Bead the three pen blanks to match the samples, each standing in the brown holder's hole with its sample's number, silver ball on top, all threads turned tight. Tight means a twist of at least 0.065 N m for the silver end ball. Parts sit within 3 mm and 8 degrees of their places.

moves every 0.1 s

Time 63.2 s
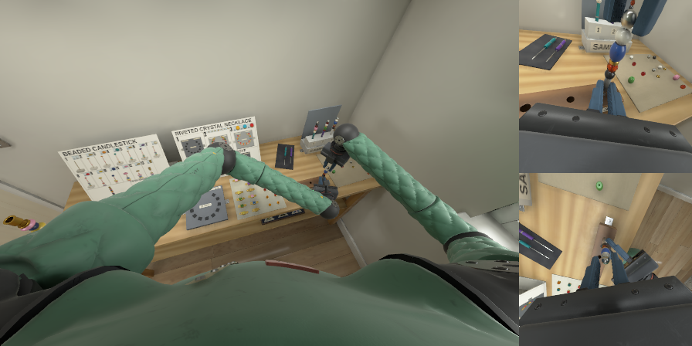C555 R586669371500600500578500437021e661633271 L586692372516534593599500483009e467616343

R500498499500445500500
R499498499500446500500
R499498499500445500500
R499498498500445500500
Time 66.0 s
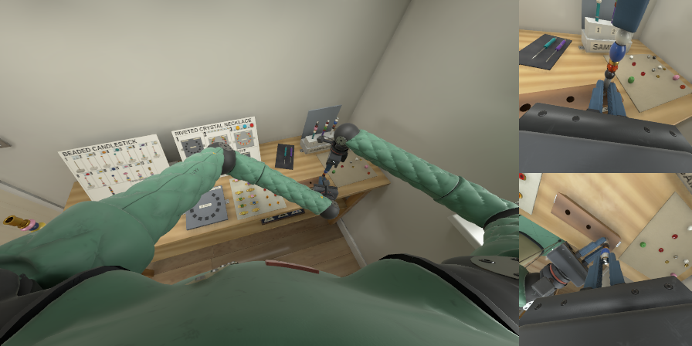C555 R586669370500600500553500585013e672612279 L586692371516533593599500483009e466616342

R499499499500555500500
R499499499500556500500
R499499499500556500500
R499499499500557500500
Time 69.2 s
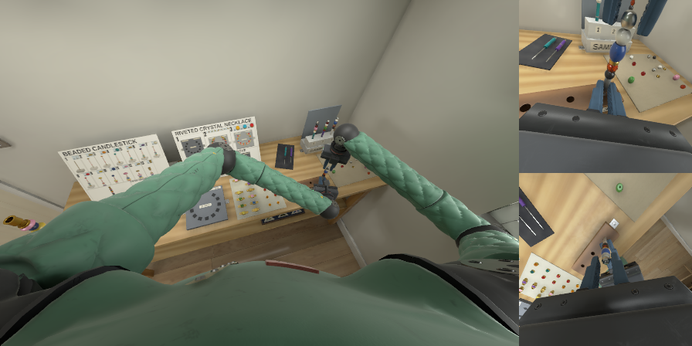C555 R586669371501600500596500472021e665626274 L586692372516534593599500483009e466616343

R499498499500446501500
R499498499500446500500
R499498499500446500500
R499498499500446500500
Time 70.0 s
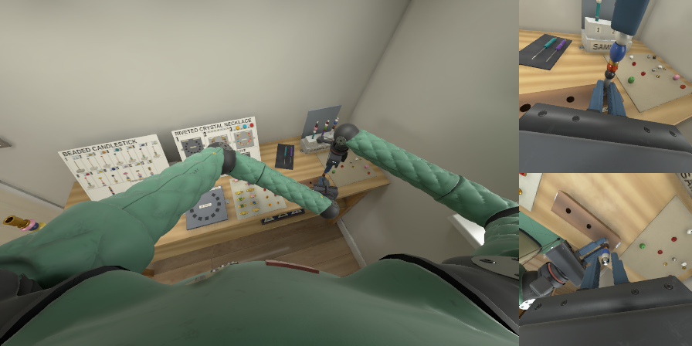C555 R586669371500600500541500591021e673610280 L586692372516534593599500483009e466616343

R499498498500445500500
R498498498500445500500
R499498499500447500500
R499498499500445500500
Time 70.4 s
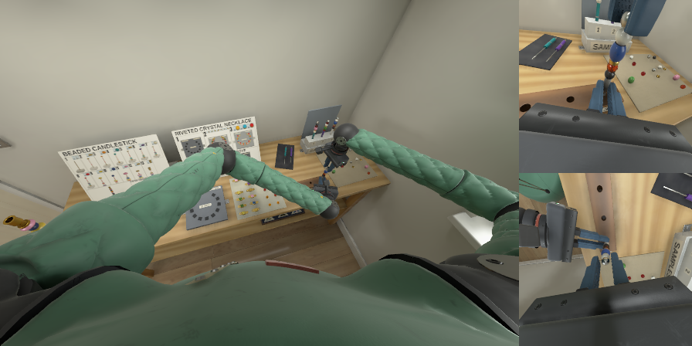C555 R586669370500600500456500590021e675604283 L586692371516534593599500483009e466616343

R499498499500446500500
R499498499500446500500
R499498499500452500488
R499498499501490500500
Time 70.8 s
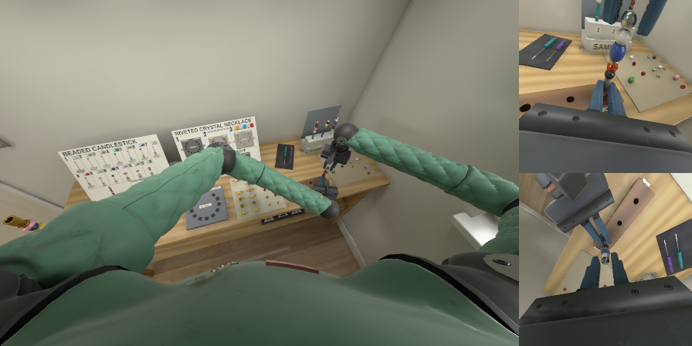C555 R586669371500600500407500536021e677600285 L586692371516534593599500483009e466616342

R499498499501530500500
R499498499500551500500
R499499499500556500500
R499499499500556500500
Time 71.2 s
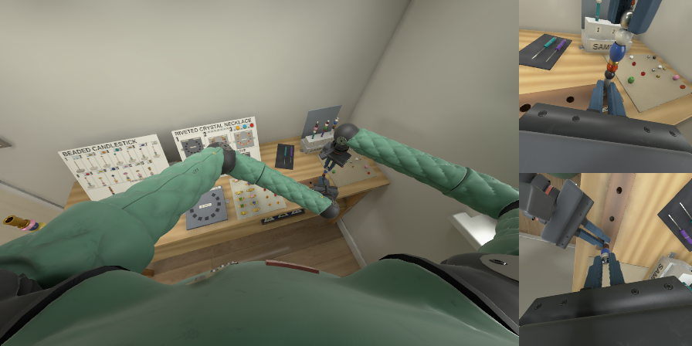C555 R586669371500600500440500580013e676603283 L586692371516534593599500483009e466616343

R499499499500556500500
R499498499500555500500 L499498499501500500500
R499498499500555500500
R499499499500556500500
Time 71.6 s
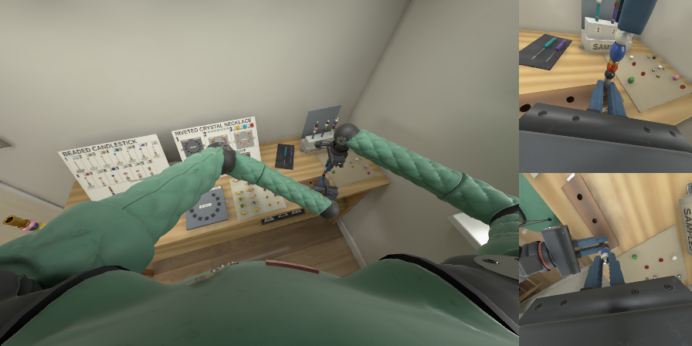C555 R586669370500600500515500599013e674608280 L586691372516533593599500483009e466616342

R499499499500556500500
R499498499500556500500
R499498499500555500500
R499498499500556500500
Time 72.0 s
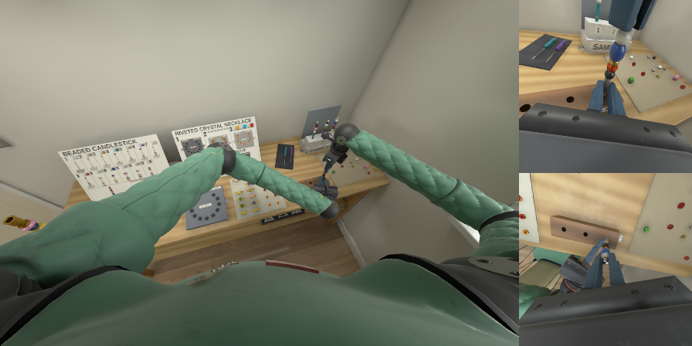C555 R586669371500600500581500559013e671615278 L586691372516533593599500483009e466616343

R499499499500556500500
R499499499500557500500
R499498499500555500500
R499498499500556500500
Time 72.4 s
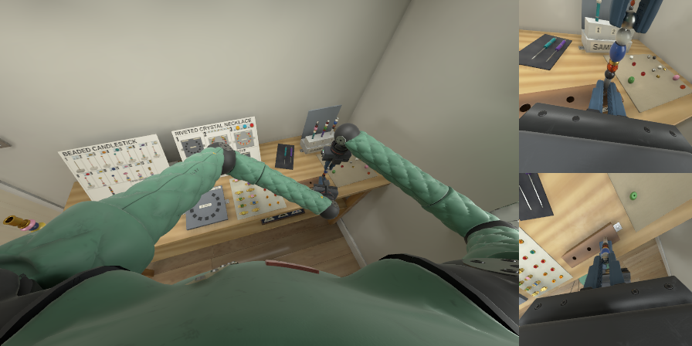C555 R586669371499600500599501484013e667624274 L586691372516533593599500483009e466616343

R499499499500557499500
R499499499500556499500
R499498499500556500500
R498498499500555500500
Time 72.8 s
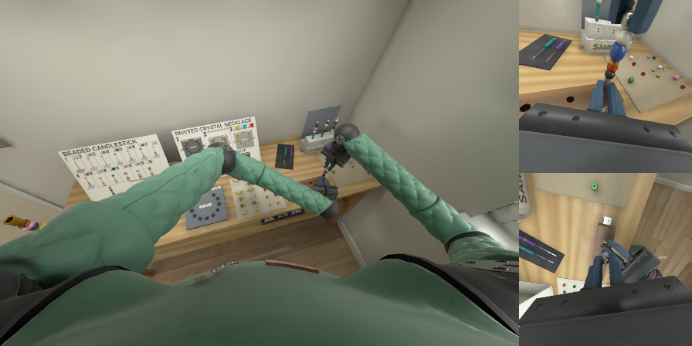C555 R586669371500600500557500418013e659635270 L586691372516533593599500483009e467617343

R498499499500555500500
R498499499500556500500
R499499499500555500500
R499498499500556499500e462532494
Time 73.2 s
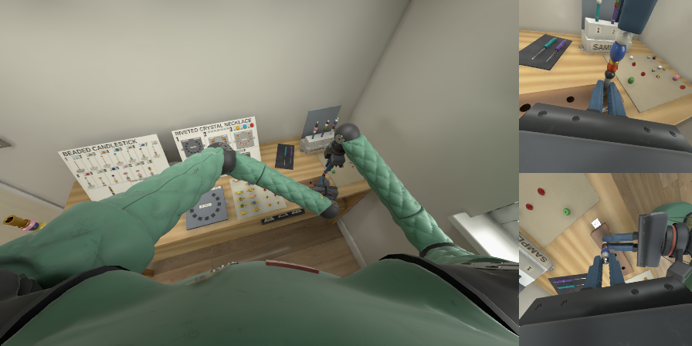C555 R586669371499600500482500402013e646649265 L586691372516533593599500483009e467617343

R499499499500552499500
R498499499500534499500
R498499498500514500500
R499498499
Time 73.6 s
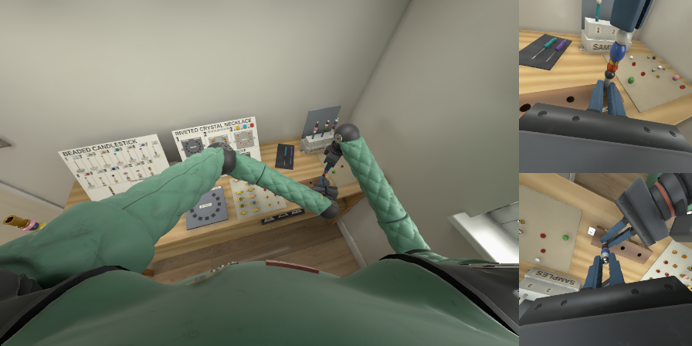C555 R586669371500600500437500422013e635658263 L586692372516533593598500483009e467617343

hold
R499498499500498500510
R499499499500492500508
R499499499500483500500
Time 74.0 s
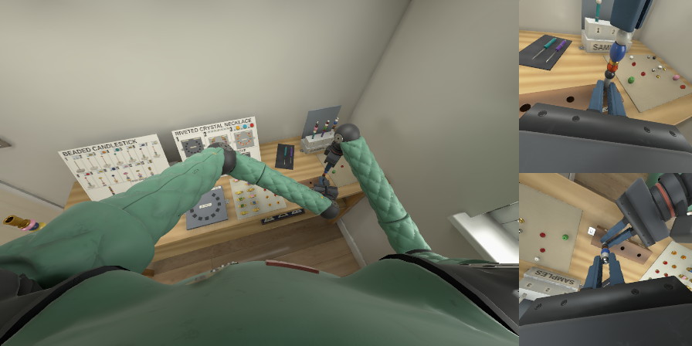C555 R586669371500600500440500420013e636657263 L586692372516533593599500483009e467617343

R499499499500467500500e528479510
R499498499501454500500
R500498499501448500500
R499497499500446500500
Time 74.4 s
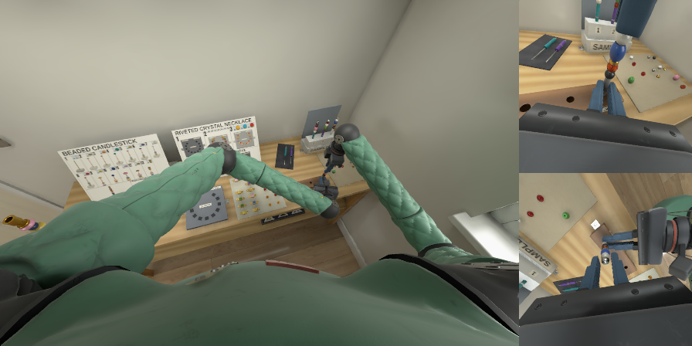C555 R586669371500600500493500400021e649646266 L586691372516533593599500483009e467616343

R499498499500445500500
R499498499500445500500
R499498499500445500500
R499497499500447500500
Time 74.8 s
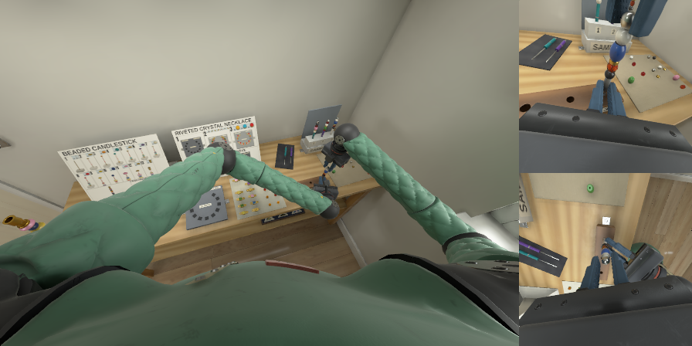C555 R586669371500600500557500418021e660634271 L586691372516533593599500483009e467616343

R499498499500445500500
R499498499500446500500
R499498499500446500500
R499498498499446500500
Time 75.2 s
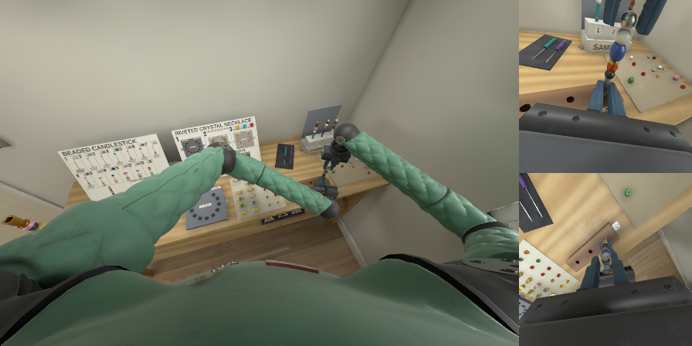C555 R586668371500600501600500490021e667623275 L586691372516533593599500483009e466616343

R499498499499445500500
R499498499500446500500
R499498499500446501500
R499498498500447500500
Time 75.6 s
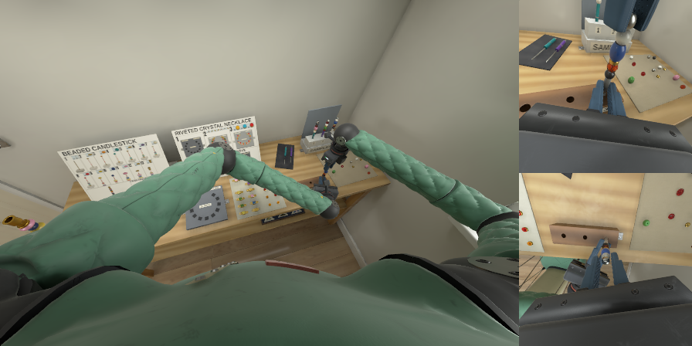C555 R586669370500600500578500563021e671614278 L586691372516533593599500483009e466616343

R499498499500446500500
R499498499500446500500
R499498499500445500500
R499498499500445500500
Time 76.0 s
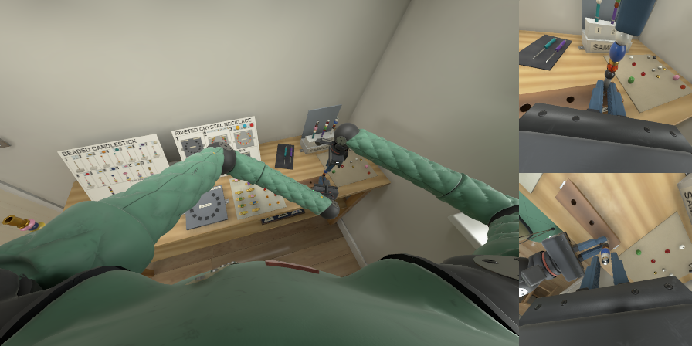C555 R586668370500600500512500599021e674608281 L586691372516533593599500483009e466616343

R499499499500446500500
R500498499500445500500
R499498499500446500500
R498498499500445500500
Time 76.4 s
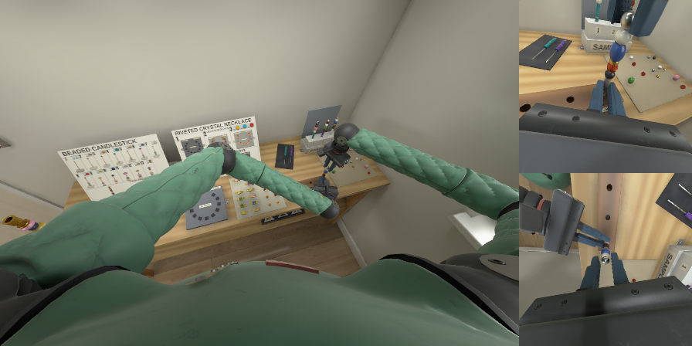C555 R586669370500600500440500580021e676602283 L586691371516533593599500483009e466616343

R498498499500445500500
R499498498500452500489
R499498499500489500500
R499498499501529500500
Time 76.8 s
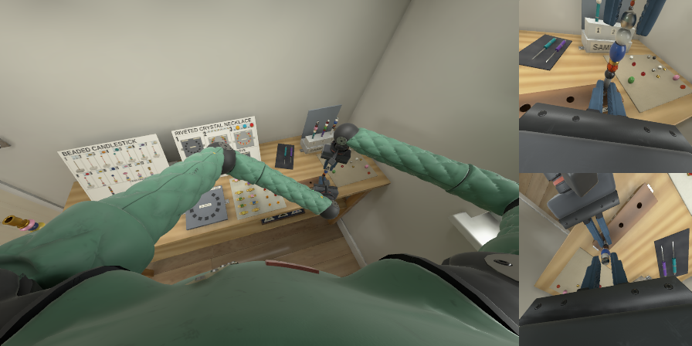C555 R586668370500600500407500537013e677599285 L586691371516533593599500483009e466616343

R499498499501551500500
R499498499500557500500
R499498499500557500496
R499499499500557500500 L499499499
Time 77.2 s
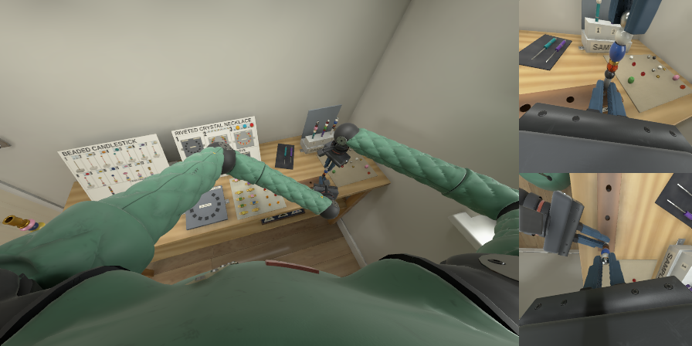C555 R586668371500600500458500591013e675604283 L586691371516533593599500483009e466616343

R499499499500555500500
R499498499500555500500
R499498499500555500500
R499498499500557500500
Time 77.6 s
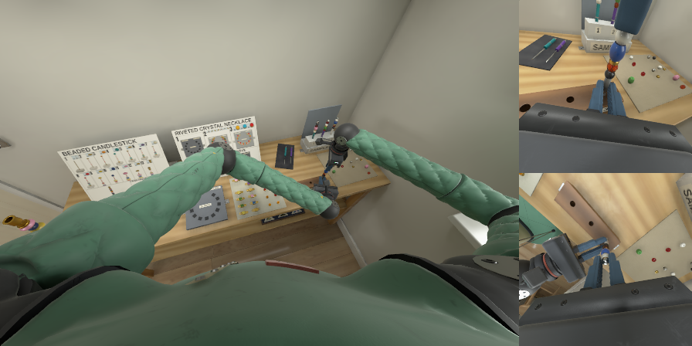C555 R586668371500600500525500597013e674610280 L586691371516533593599500483009e466616343

R499498498500556500500
R499498499500555500500
R499498499500556500500
R499498499500555500500
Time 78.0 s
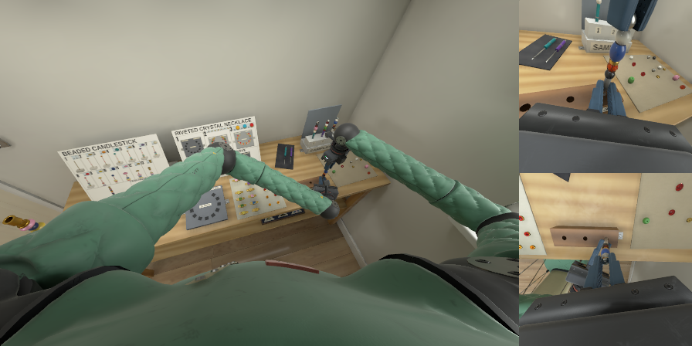C555 R586668371500600500591500541013e670617277 L586691372516533593599500483009e466616343

R499498499500556500500
R499498499500556500500
R499498498500556500500
R498498499500557500500
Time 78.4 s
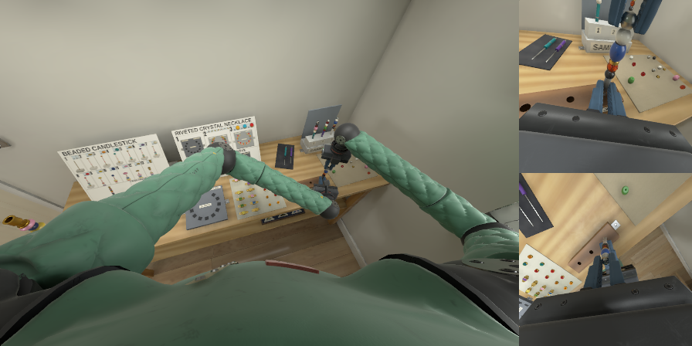C555 R586668371500600500594500465013e665626273 L586691372516533593599500483009e466616343

R498498499500556500500
R499499499500556500500e479527493
R499498499500556500500
R499498499500556500500
